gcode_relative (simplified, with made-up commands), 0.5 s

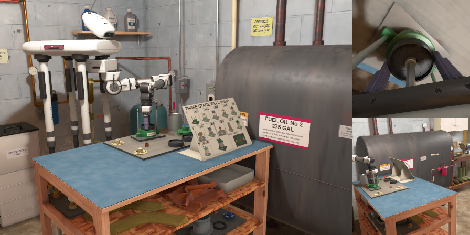R 533 -184 87, 0 0 -100, 18 -98 0, 83. Base. Camera 1122 -1962 542, -22 95 -21, 97 22 -1

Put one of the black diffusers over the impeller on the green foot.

G91 G1 X0.0 Y0.0 Z0.0 A0.0 B0.0 C0.0 S96.6
